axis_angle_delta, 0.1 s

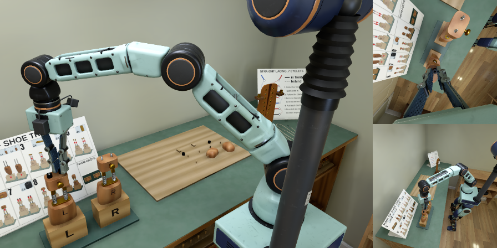R 466 434 290, -1 0 -100, -76 -65 1, 14. Base. Camera -308 594 811, 69 -55 -47, -61 -79 3

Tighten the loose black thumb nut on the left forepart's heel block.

position: 0.0 0.0 -0.1; rotation: 0.00 0.00 -1.00 28.0; gripper: 1.2
